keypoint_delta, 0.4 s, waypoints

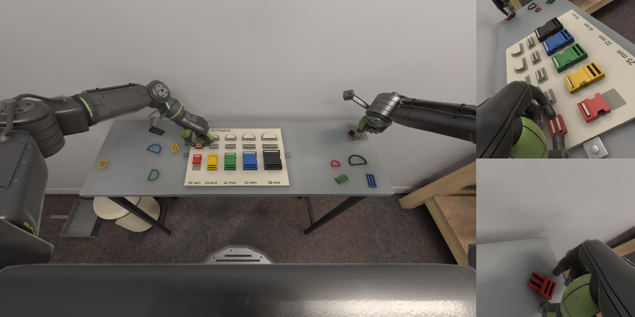R 449 546 458, 0 100 0, 74 0 67, 25, tips 15 19 125, 15 74 126, 6 43 74, -10 40 66, -21 39 60. L -141 562 409, -3 98 -18, -100 -3 -2, 13, tips 18 -27 106, 18 -66 108, 6 -44 64, -10 -42 58, -22 -41 52. Base. Head 0 57. Camera 569, 0 84 54, 100 0 0

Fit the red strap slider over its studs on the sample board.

R500508500508500506493500493t500507500i500493500m500500500l500500500 L501490500494500500503501500t499503500i500497499m500500500r500501500l501501501 B500500500
